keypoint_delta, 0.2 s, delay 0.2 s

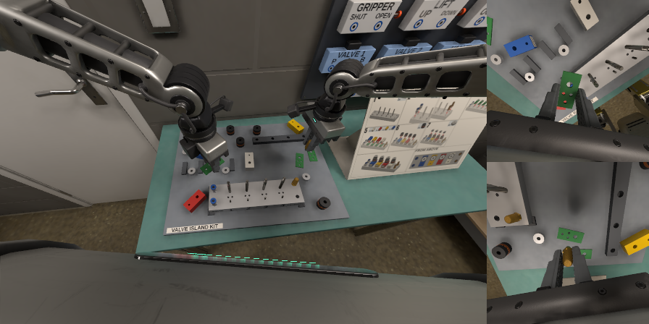R 205 396 320, 1 100 0, -25 0 97, 16. L -84 360 229, 1 100 1, 67 0 -75, 27. Base. Head 4 57. Camera 1330, 0 84 54, 100 0 0

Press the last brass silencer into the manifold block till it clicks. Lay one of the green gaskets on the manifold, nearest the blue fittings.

R467500393508501521494501475 L469506487495500513499499488 B500500500
